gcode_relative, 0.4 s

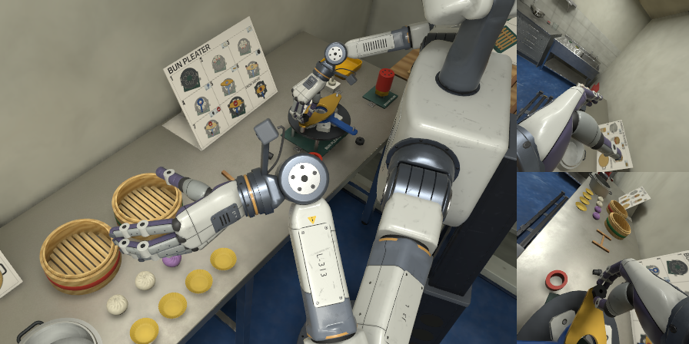R 401 -386 141, 1 0 -100, 58 81 0, 21, tips 15 29 124, 24 66 125, 6 65 125, -10 43 56, -22 41 51. L 438 474 667, 98 -4 -22, -3 -100 4, 96, tips 15 12 123, 21 -106 124, 4 -106 125, -13 -107 122, -28 -104 102. Base. Camera 158 839 1220, 20 -64 -74, -94 -35 4

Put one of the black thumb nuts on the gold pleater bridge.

T1 G91 G1 X-0.2 Y0.6 Z-4.1 A0.2 B0.1 C-1.8 S6.2
T1 M100 (thumb) 0.0 -5.1 2.5
T1 M100 (index) 0.2 3.8 1.1
T1 M100 (middle) 0.2 2.5 1.4
